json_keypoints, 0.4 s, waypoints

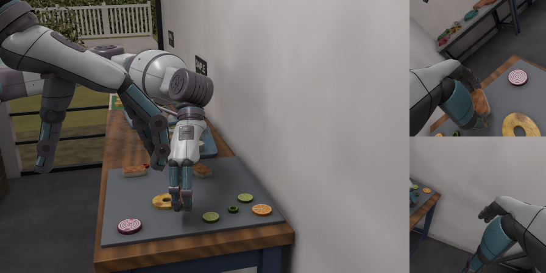R 582 -329 312, 1 0 -100, 100 0 1, 119, tips 21 -14 152, 30 130 154, 6 130 155. L 689 8 75, -1 1 -100, 9 100 0, 64, tips 21 -16 153, 34 -100 154, 9 -101 155. Camera 679 -805 496, 7 94 -33, 100 -9 -3
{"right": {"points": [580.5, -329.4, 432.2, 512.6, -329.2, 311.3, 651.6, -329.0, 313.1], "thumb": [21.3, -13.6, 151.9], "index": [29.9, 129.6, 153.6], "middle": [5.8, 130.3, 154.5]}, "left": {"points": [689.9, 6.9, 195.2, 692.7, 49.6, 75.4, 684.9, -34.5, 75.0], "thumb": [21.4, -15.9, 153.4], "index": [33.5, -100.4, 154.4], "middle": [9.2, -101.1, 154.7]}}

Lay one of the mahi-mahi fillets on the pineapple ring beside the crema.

{"right": {"points": [580.6, -329.2, 432.3, 512.7, -329.1, 311.4, 651.6, -328.8, 313.2], "thumb": [21.2, -13.5, 151.9], "index": [30.0, 129.5, 153.6], "middle": [5.7, 130.2, 154.5]}, "left": {"points": [689.9, 9.4, 210.8, 691.9, 44.6, 90.9, 687.2, -25.1, 90.7], "thumb": [21.3, -19.1, 153.3], "index": [33.4, -99.0, 154.4], "middle": [9.3, -99.5, 154.4]}}
